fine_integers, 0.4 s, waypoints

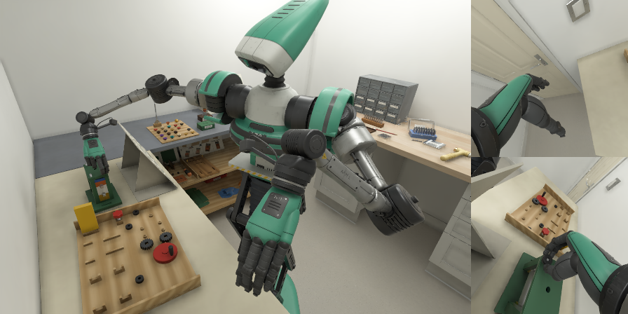R 297 -620 1029, 0 0 -100, 44 90 0, 16, tips 11 32 124, 25 62 125, 8 64 125, -10 42 56, -22 42 51. L 495 226 1234, 0 0 -100, -100 0 0, 96, tips 15 12 123, 21 -106 124, 4 -106 125, -13 -107 122, -28 -104 102. Base. Camera 809 369 1631, -74 -47 -48, -55 84 2
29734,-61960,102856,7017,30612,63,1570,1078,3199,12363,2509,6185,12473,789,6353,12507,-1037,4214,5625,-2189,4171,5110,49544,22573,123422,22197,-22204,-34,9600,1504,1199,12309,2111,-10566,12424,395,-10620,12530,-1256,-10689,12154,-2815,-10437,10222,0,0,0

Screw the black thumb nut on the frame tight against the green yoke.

29748,-61971,102919,7151,30582,64,1703,1069,3136,12382,2505,6280,12473,710,6479,12516,-1024,4180,5693,-2150,4173,5105,49489,22641,123433,22196,-22205,-23,9600,1502,1198,12309,2112,-10566,12424,395,-10619,12530,-1256,-10691,12154,-2815,-10437,10222,10,-10,-1
